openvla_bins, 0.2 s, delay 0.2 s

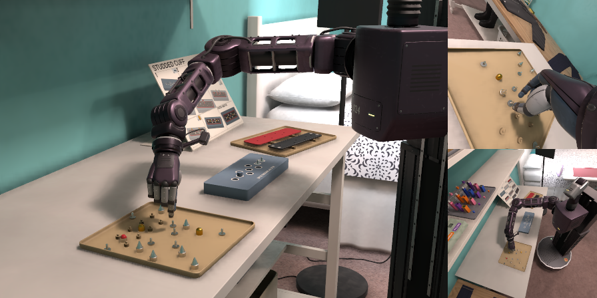R -108 125 1134, 0 96 28, -3 28 -96, 6, tips 13 26 105, 13 53 106, 5 37 62, -8 34 55, -18 33 50. Base. Camera 475, 0 -96 -27

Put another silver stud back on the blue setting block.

128 135 130 128 128 128 20 128 128 128 128 128 128 128 128 128 128 128 128 128 128 128 128 128 128
